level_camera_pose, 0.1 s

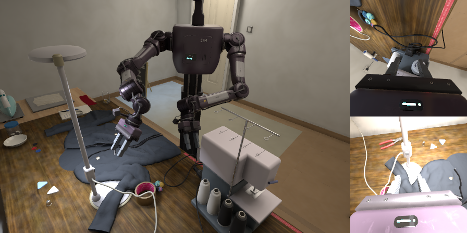R -225 517 618, -47 78 -42, -67 0 75, 44. L 98 588 743, 19 74 -64, 77 29 56, 49. Camera 724, 1 50 87, 100 -2 0
R444629405453578458433500575044 L524647436519574436577529556049

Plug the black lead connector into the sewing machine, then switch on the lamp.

R444629404
